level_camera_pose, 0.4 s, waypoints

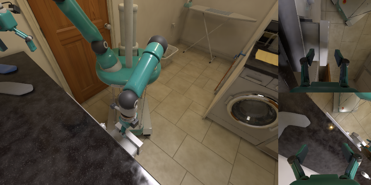R -461 267 464, 0 100 0, 100 0 7, 96. L -23 585 298, 0 100 0, 65 0 76, 62. Camera 741, 4 72 69, 100 -5 0
R385567366500600500600500507096 L494646324500600500565500576062

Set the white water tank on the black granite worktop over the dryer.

L495657324
